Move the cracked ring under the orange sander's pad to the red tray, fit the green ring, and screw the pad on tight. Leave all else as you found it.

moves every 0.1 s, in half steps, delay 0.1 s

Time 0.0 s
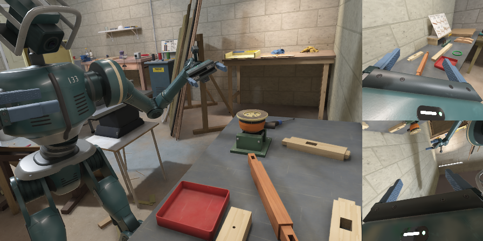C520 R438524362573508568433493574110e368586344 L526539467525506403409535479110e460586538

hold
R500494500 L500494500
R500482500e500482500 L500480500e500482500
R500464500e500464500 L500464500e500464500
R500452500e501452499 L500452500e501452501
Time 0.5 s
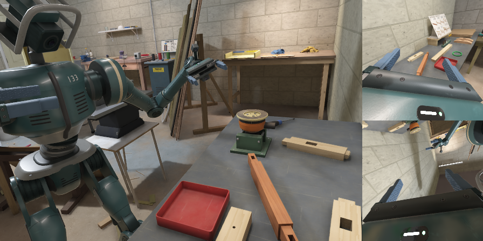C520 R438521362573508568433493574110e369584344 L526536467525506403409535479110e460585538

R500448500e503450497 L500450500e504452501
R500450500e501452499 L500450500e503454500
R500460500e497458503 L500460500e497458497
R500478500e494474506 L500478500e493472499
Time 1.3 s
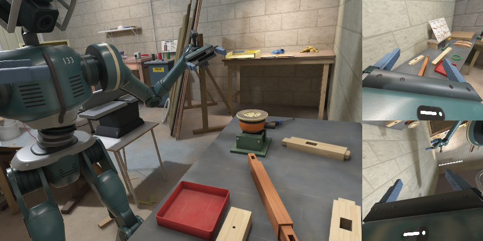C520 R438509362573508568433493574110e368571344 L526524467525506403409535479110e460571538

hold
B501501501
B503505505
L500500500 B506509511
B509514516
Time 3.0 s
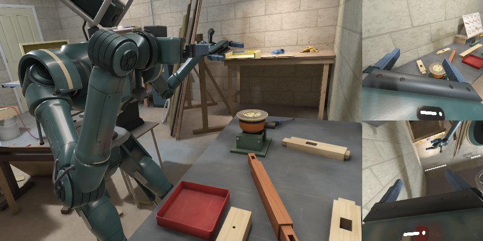C520 R511509402548508587413493548110e450571363 L561524530554506416420535451110e475571576

B522536539
B520533536
B519530534
B517527530
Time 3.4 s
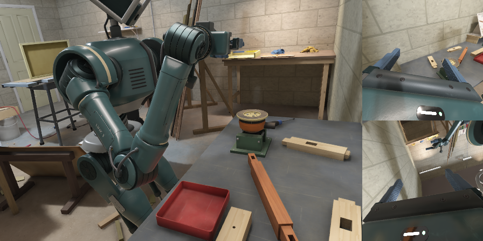C520 R529509418539508592409493540110e470571372 L567524550562506422425535443110e477571586

B515524526
B512519521
B509514516
B506509510
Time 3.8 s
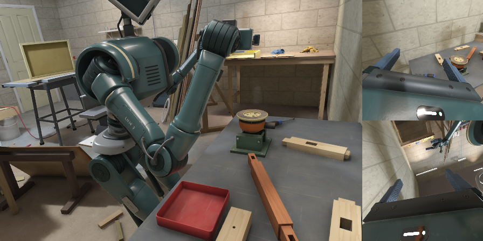C520 R542509431532508594406493533110e488571382 L570524566568506426429535438110e478571596

B503505505
hold
hold
hold
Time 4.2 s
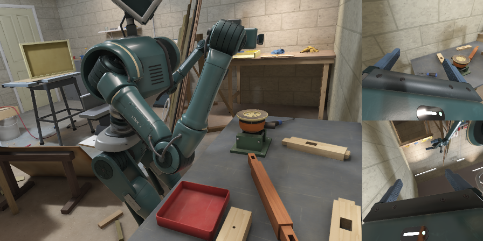C520 R544509434531508595405493532110e492571385 L571524569568506427430535437110e478571599

hold
hold
R504504507503506506460 L517518494500494506460
R509506514504512513460 L535540487499486513460
R513510521507518521460 L555562479499478518460
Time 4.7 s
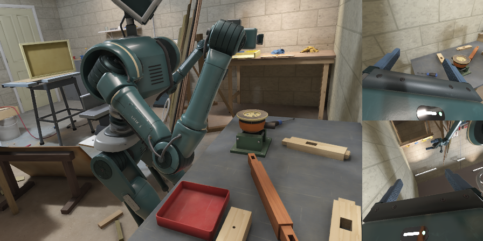C520 R545509434533508594406491533105e492571385 L572525568569507428431534436107e478571599

R516514527510522527460 L566576476499474524460
R517516531511524528500 L571580474499472527466
R517516531511524528500 L569580473499470527500
R516516530509524528500 L564578473499470527500
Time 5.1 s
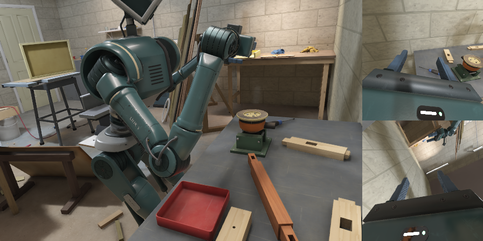C520 R548512440545509589415473546069e489574385 L585540563579518441438522425071e477568601

R516516527509524528500 L558574473499472527500
R513514524510520524500e504504510 L548562477496476524500e541482510
R511512520509518520500e507506513 L538550484497480520500e548542472
R510510518507516518500 L531544486499480518500e558598425
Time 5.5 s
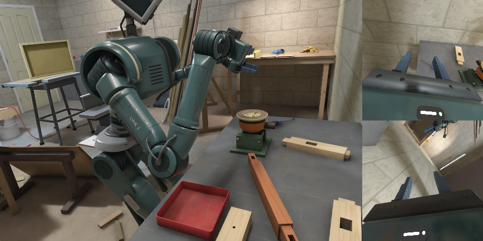C520 R551515445557513581431455556056e489575386 L597555557584533456450510414055e484561605

R513512521507518521500 L534548480497480523500e575626380
R514516525509520525500 L537556472496478527500e587616350
R514518528510524527500 L535558465496476530500e586590340
R514518528510524527500 L530554465496474530500e577558349
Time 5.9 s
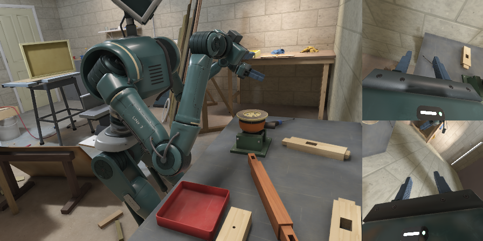C520 R554518451566519572450440562056e492575389 L605567552582547468464500407055e502588574

R514518528510524530500 L525552466494474531500e568534358
R514518528510524530500 L523552466494476531500e558516368
R514518528510524530500 L517548466494476531500e551502375
R513520530510524530500 L511544466494476531500e545490381
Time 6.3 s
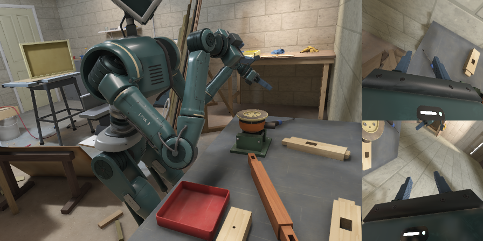C520 R557522456574529561475427564056e498573395 L610578545575563480482490402055e515592546

R513520530510524530500 L508540466493476533500e541480388
R513520530510526530500 L506538463493476533500e539472392
R513520530509526528500 L501534462493478533500e534466398
R513520530510524527500e530474521 L497532463493478533500e530458402
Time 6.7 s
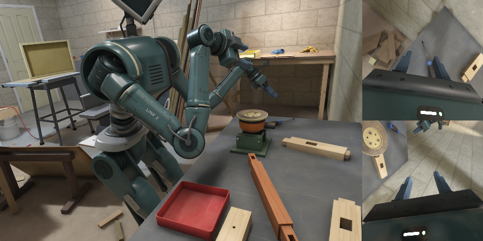C520 R560526462576539551499421561056e504571402 L612585539563577487499484401055e521589529

R510518530511524528500e530460501 L494528463493478533500e527448405
R510520527510524530500e530450493 L490526462493478533500e524442408
R510520530510524530500e531448497 L490524462492478531500e522432409
R510520530510524530500e530448501 L489522466493482527500e518434425
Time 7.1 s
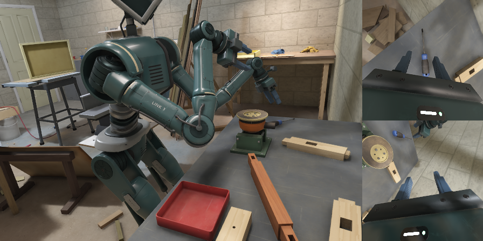C520 R562530468575553539529419552056e512561404 L611592530543590491521480404055e528575504

R507514521507518521500e520462503 L493512479497490517500e511458458
Re508484500
hold
hold
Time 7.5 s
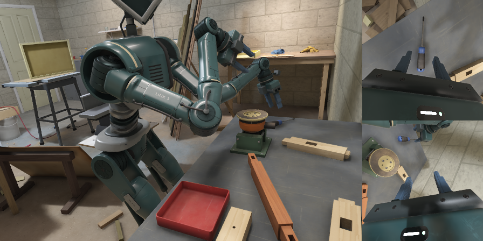C520 R564533472573560534544422545056e514556404 L610594526534594491529480406055e529570499

hold
hold
L500500500514540497500
L501500499528582491500
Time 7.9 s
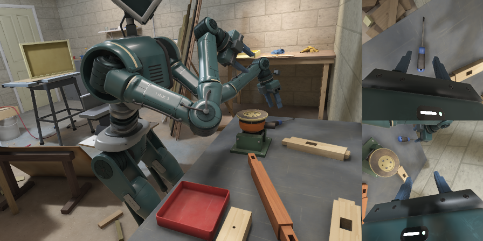C520 R564533472573560534543422545056e514556404 L610594526534594491520484403055e529570500

L501502499534600491500
L500502497535602490500
L500500497535602490500e497532548
L501500499537602491500
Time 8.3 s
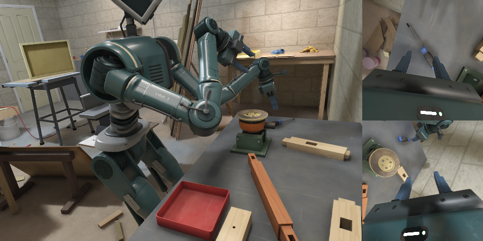C520 R564533472573560534543422545056e514556404 L610594525534593491450510414055e528577508

L500500500537602491500
L501500499534602491500
L501500499534602491500
L501502499534602491500
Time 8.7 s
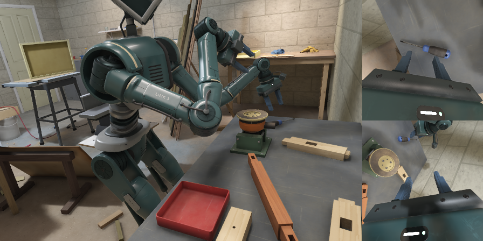C520 R564532472573560534543422545056e514556404 L610594525534594491411529465055e528580516

L501500499535602490500
L501500499535600490500e502510564
L501500499537600491500
L501500499535602493500
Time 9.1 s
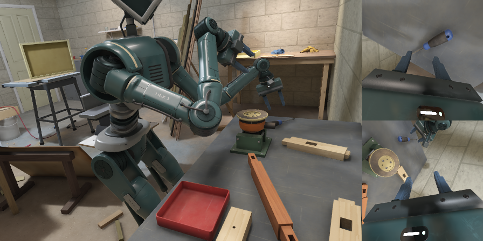C520 R564532472573560534543422545056e514556404 L610594525534593491416535541055e528583527

L501500499535602493500
L501500499534600491500
L501500499534602491500
L501498499534602491500
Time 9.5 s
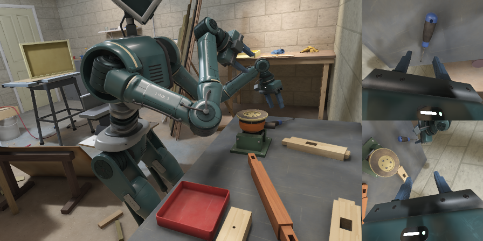C520 R564533472573560534543422545056e514556404 L610594524534594491469520593055e529583540

L501500499537602491500
L501500499537600491500
L503498497537602491500
L501498499534602491500
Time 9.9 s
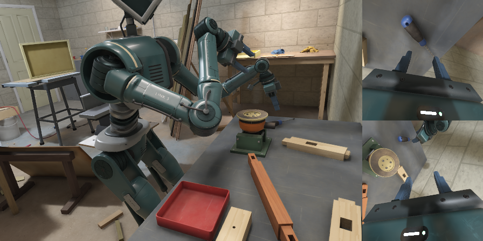C520 R564533472573560534543422545056e514556404 L611594523534594492549490587055e532579554

L501500499534602491500
L501500499535600493500
L503498497537602491500
L503498497537602491500
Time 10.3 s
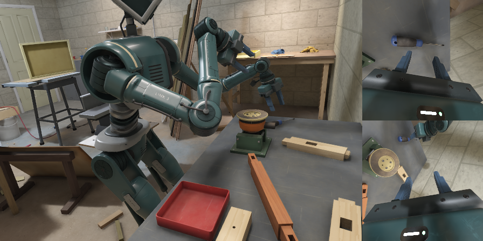C520 R564533472573560534543422545056e514556404 L611594523534594491589472537055e533575561

L501498499537602491500
L501500499535602493500
L501500499535602493500
L501502499533596493500
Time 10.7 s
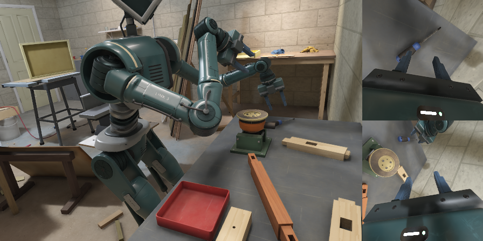C520 R564533472573560534543422545056e514556404 L611594522534594491581467452055e535567570

L501508499523568497500
L500518500511538503500
L497528500506524508500
L494536500507526510500
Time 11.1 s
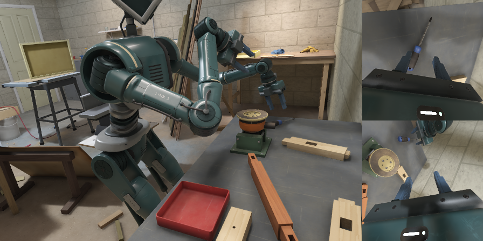C520 R564533472573560534543422545056e514556404 L611597522531595490559473424055e536564571

L496538499507528510500
L497534500507526510500
L497524500506518508500
L497514500503512506500
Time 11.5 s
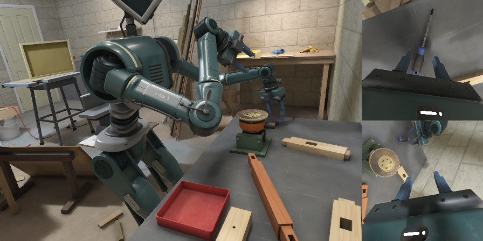C520 R564533472573560534543422545056e514556404 L610604522522597490546481413055e537564570

L500508500
hold
L500500500500500500500
hold
L500500500
hold
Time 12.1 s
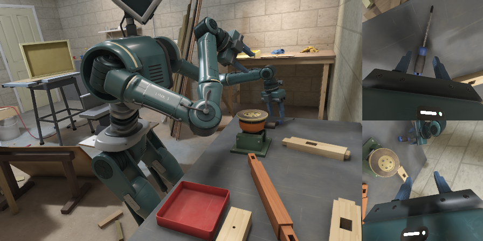C520 R564533472573560534543422545056e514556404 L610606522520597490543483411055e538564569

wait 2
L503514500500500500483
L506528497
L507536496
L508532497500502500500
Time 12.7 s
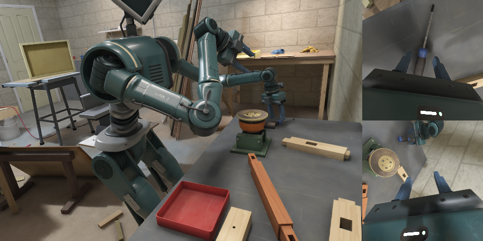C520 R564533472573560534543422545056e514556404 L611609522520598490543483411055e538565568

L506528497
L504524496500500500477
L501514499
L501506501
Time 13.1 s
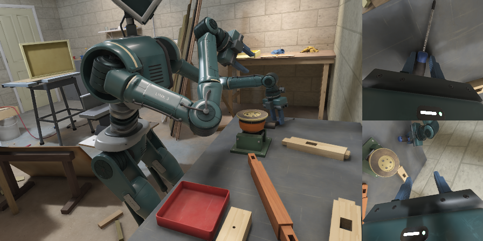C520 R564533472573560534543422545056e514556404 L612615521520598490542483411030e538566566

hold
hold
L500500503500500500470
hold
L500500500
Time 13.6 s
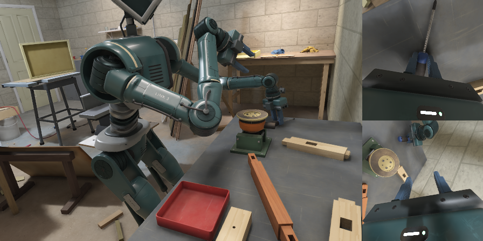C520 R564533472573560534543422545056e514556404 L612615521520598490542483411024e537566566

hold
L500498500
L497484500
L494468503
R500500500 L493462504
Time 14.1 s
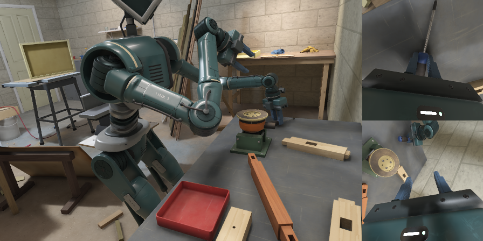C520 R564533472573560534543422545056e514556404 L612614521520598490542483411024e537566567

L494468503
L497480500
hold
hold
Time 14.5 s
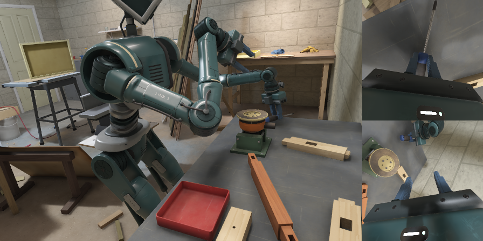C520 R564533472573560534543422545056e514556404 L611608522520598490542483411024e538564568

hold
R494496503503504506500e507488501 L497476497499500501500
R492492506506508511500e513476504 L491450489497500506500
R492494511506514517500e518466510 L474428469493500516500
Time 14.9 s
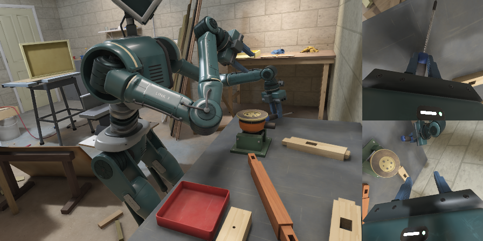C520 R563532472571562533547423542056e516554404 L610603521518598489543482411024e539563569

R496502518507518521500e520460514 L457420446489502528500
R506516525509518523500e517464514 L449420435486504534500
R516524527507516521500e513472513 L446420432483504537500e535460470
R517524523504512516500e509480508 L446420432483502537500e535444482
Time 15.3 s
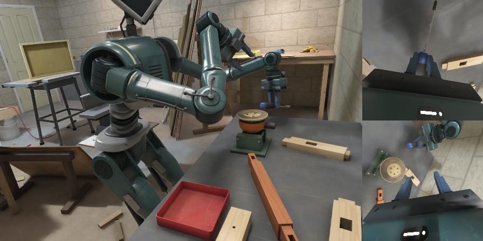C520 R564534477565570528563429531056e519546407 L600587509496598480544484412024e545558562

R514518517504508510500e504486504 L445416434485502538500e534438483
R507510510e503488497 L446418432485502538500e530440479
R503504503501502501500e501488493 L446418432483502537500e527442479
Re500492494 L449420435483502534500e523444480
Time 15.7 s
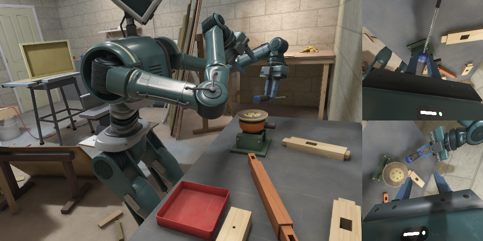C520 R566537479563573527568431527056e520544407 L589569495470591470547487413009e551545558

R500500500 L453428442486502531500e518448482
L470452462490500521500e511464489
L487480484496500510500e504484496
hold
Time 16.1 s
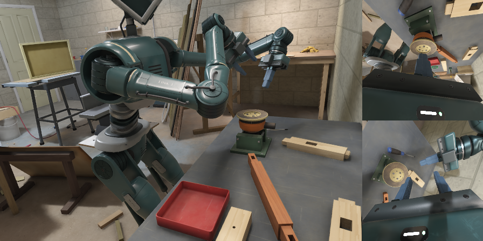C520 R566537479563573527568431527056e520543407 L582559487457583465548488413000e554537556

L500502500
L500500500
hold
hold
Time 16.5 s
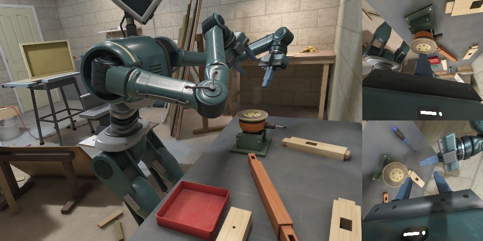C520 R566537479563573527568431527056e520543407 L582559487456583465548488413000e554537556

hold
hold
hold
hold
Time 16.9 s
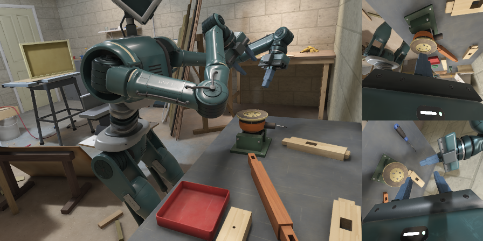C520 R566537479563573527568431527056e520543407 L582559487456583465548488413000e554537556

hold
hold
L501508510501506496540e500490508
L503518520503514489540e497484520
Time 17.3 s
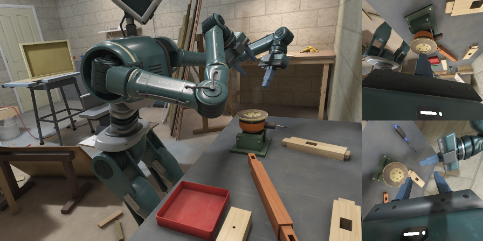C520 R566537479563573527568431527056e520543407 L582559487456583465548488413000e554537556

L506530531503522483540e497480525
L509536537504528482540e493484527
L509540542504532479539
L510540541506532477500
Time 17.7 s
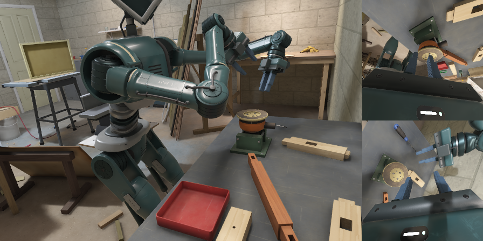C520 R566537479563573527568431527056e520543407 L583565494462589474531486406030e553534560

L510542544506530477500
L511540542506530477500
L510540541504530479500
L509538540504532479500
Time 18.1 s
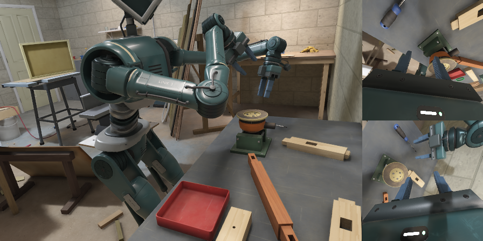C520 R566537479563573527568431527056e520543407 L585574503472595485506486401055e551535566

L510540541504532479500
L510540541506530477500
L510540541506530477500
L511538540506530477500
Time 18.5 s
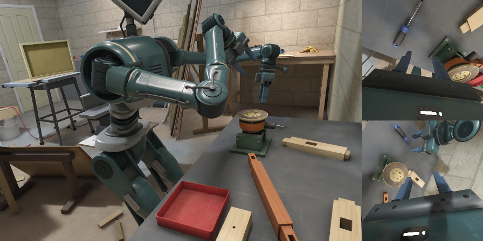C520 R566537479563573527568431527056e520543407 L588583512487599493479491403055e547537574

L511538540504530479500
L511538540504532479500
L511540540504532479500
L513542535506530477500
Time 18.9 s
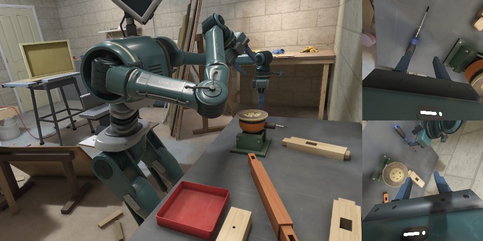C520 R566537479563573527568431527056e520543407 L590592520502600497457499410055e542539581

L514554528506528480500
L516562521504526482500
L513554513501518487500
L507538504501510493500
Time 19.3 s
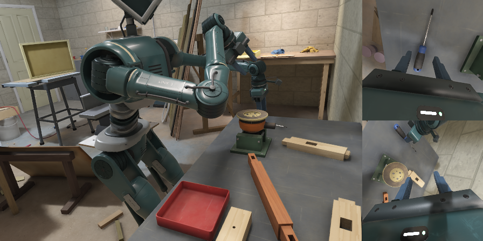C520 R566537479563573527568431527056e520543407 L593602525514599499443507418055e539541584

L506522500501504496500
hold
L501502499
hold
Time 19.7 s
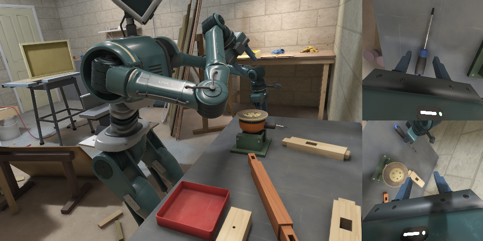C520 R566537479563573527568431527056e520543407 L594606525516599499441509420055e538543584

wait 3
L499514499500498500483
L499526499500496500500
L500534500500496500500
L503534500
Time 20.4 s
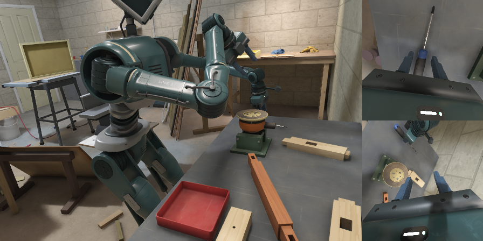C520 R566537479563573527568431527056e520543407 L593609525516599499442509419041e538544584

L504530501e503504494
L504524501
L503514500
hold
